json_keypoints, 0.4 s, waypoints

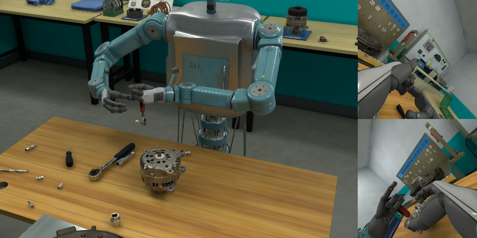R 438 -203 249, 0 100 0, 100 0 0, 56, tips 15 11 124, 21 82 125, 4 82 125. L 432 -201 297, -5 -100 -1, -100 5 -5, 0, tips 55 -100 78, 24 -43 55, 5 -41 54. Base. Camera 1671 512 958, -81 -33 -48, -38 93 -1
{"right": {"points": [438.7, -322.9, 249.4, 400.4, -203.0, 249.4, 476.2, -202.7, 249.3], "thumb": [15.4, 11.2, 124.5], "index": [21.0, 82.1, 125.2], "middle": [4.1, 82.1, 125.1]}, "left": {"points": [437.7, -81.3, 297.3, 421.9, -200.7, 296.1, 441.9, -201.6, 297.1], "thumb": [54.6, -99.5, 77.9], "index": [23.5, -42.9, 55.4], "middle": [4.7, -40.9, 54.3]}, "base": [0.0, 0.0, 0.000]}

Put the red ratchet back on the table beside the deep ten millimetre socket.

{"right": {"points": [438.7, -253.6, 249.8, 400.4, -133.7, 249.7, 476.5, -133.5, 249.6], "thumb": [15.5, 11.0, 124.5], "index": [21.0, 82.4, 125.2]}, "left": {"points": [437.8, -81.3, 298.1, 421.9, -200.6, 296.6, 441.9, -201.6, 297.6], "thumb": [54.3, -99.6, 78.0], "index": [23.5, -47.8, 54.9], "middle": [4.7, -45.7, 52.3]}, "base": [-0.1, -0.1, 0.000]}
